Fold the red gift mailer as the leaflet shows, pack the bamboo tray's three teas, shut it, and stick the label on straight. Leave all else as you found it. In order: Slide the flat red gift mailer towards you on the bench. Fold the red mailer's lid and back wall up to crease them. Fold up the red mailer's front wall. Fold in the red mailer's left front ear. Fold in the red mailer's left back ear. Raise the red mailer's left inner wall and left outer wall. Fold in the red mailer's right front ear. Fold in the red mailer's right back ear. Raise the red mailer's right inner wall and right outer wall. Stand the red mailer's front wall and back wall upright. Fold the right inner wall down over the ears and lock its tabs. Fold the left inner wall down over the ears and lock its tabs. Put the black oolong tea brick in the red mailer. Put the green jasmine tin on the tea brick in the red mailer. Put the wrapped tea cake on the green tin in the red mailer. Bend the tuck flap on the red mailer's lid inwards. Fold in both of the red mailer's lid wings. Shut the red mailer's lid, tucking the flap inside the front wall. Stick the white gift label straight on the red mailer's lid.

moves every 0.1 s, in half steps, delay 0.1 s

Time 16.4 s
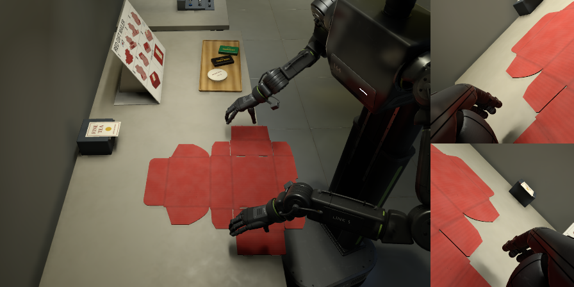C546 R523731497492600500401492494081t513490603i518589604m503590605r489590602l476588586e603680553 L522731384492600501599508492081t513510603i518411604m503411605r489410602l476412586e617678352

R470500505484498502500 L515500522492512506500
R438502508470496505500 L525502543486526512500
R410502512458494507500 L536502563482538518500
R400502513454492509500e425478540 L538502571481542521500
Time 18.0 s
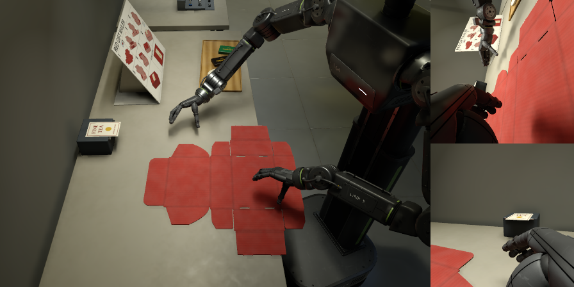C546 R469735498485561422404471496081t513490603i518589604m503590605r489590602l476588586e550666558 L541732421450586488555521419081t513510603i518411604m503411606r489410602l476412586e626681355

R451534465470492505500 L542504567481546521500
L540506565481546521500
R492506488494498502500 L538512557480546519500
L533522549480544519500
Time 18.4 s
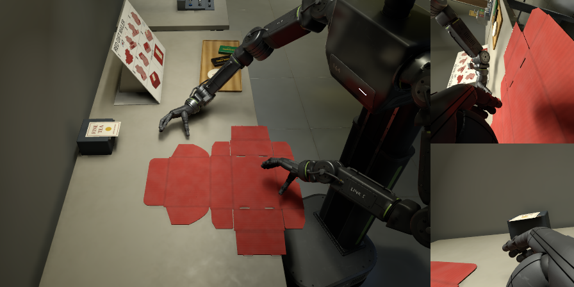C546 R461739493487547413405468497081t513490603i518589604m503590605r489590602l476588586e540675540 L547733431438578492531515406081t513510603i518411604m503411606r489410602l476412586e625682356

R502498500 L525542531480544519500
L514556516480542519500
L508548504486532514500
L504528500492518508500
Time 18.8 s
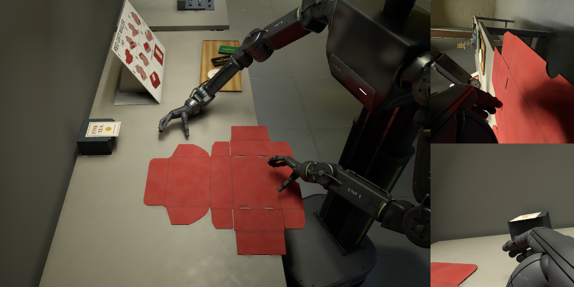C546 R461739493487547412405468497081t513490603i518589604m503590605r489590602l476588586e539676538 L550739437430571499507507401081t513510603i518411604m503411606r489410602l476412586e621682356

hold
hold
hold
hold
R502500496500502500500 L502520498
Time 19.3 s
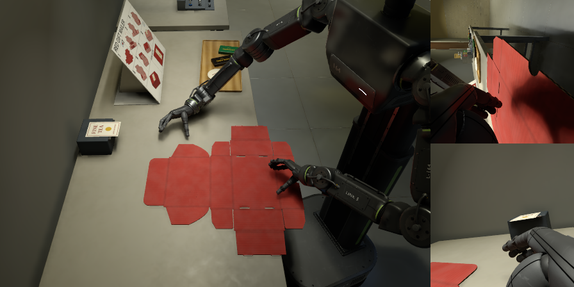C546 R461739493487547413405468497081t513490603i518589604m503590605r489590602l476588586e539676538 L550741437428569502502505400081t513510603i518411604m503411606r489410602l476412586e619682356

R502502492498502502500 L502536498
R504504488496504502500 L502542498
R504504488 L502534500
R504504488496504502500 L502520500
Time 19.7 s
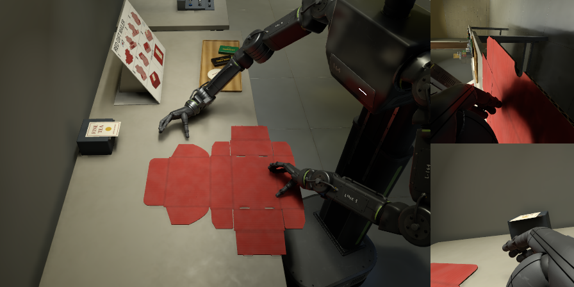C546 R461740492486546412406467498081t513490603i518589604m503590605r489590602l476588586e540676538 L550746437428569502502505400081t511511603i518411604m503411606r489410602l476412586e619683358

R502504486
R499502474496502502500 Lt504499500
R501502458
R501500448496500502500 Lt505499501i501500500
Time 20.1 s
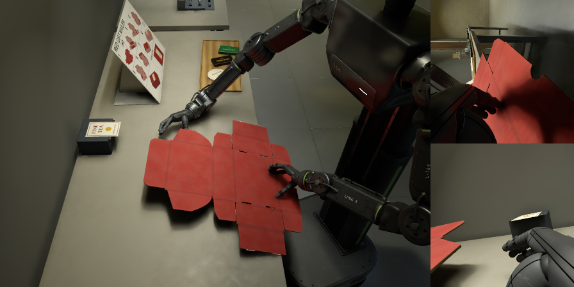C546 R461741490484544412406466500081t513490603i518589604m503590605r489590602l476588586e540678535 L550747437428569502502504400081t510511603i517411604m503411606r489410602l476412586e620684359

R502498444 L500500498t505498501
R501496458 L500488498t506498501i501500500
L496474498
R502498490 L476468499t506498501
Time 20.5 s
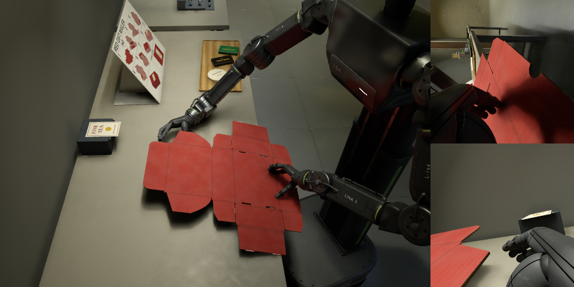C546 R461741481484542411406466501081t513490603i518589604m503590605r489590602l476588586e540680532 L550747437428569501502504400081t511511603i518410604m503411606r489410602l476412586e620684359

R502498496 L450468501
L432478502t499500500
L426490502t497501500
L444506500
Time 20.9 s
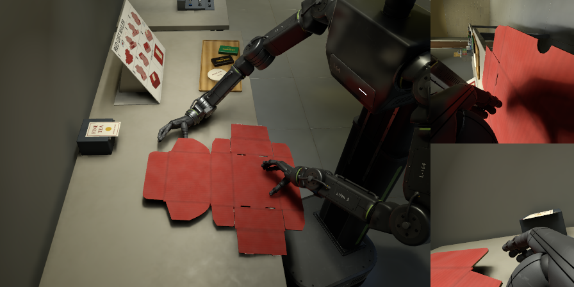C546 R461741481484542411406466501081t512490603i518589604m503590605r489590602l476588586e540680532 L544743437428569502502505400081t516509604i518411604m503411606r489410602l476412586e613682357

L468516499
L488524498t499500500
R504496496498502500500 L498526500
R503488474492504502500 L502520500
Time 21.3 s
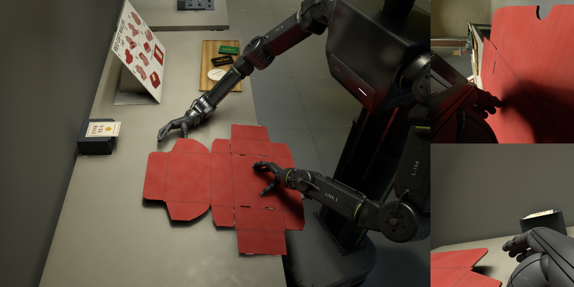C546 R461741481484542411406466501081t512490603i518589604m503590605r489590602l476588586e540680532 L537745437428569502502505400081t512511603i518411604m503411606r489410602l476412586e607682359

R505478450484508506500t501500500
R504466434478510509500 Lt503499501
R506456432474510509500 Lt504498501
R516448442476504505500t502499500 Lt505497501
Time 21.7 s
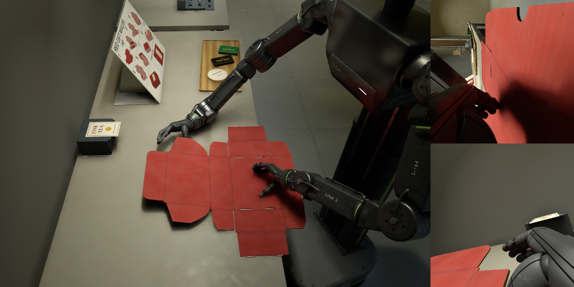C546 R461738475480536409407464506081t512490603i518589604m503590605r489590602l476588586e541682530 L537746437428569502502505400081t509513602i515411604m503411606r489410602l476412586e608683360

R527446455480498501500t502499500 Lt506496502
R529446469490490498500t503499500 Lt506494503
R527450479498482494500 Lt507493503i504499500
R524450483504476492500 Lt508493503
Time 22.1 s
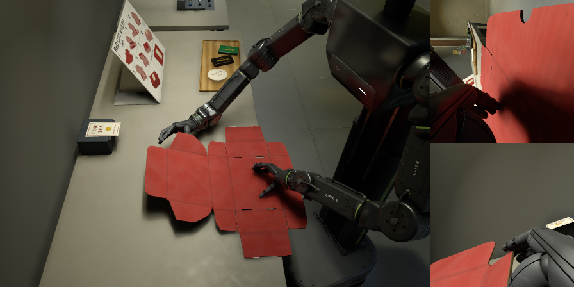C546 R464730467479526406408463510081t511489603i518589604m503590605r489590602l476588586e544683533 L537746437428569501503505400081t509514602i514411604m503411606r489410602l476412586e608683360

R522454483508474492500t505499500 Lt509492503i505499500
R526454483508474492500 Lt510491504i506499500
R530456485510476492500t506498500 Li507499500
R534456487510476490500 Lt511490504i507499500
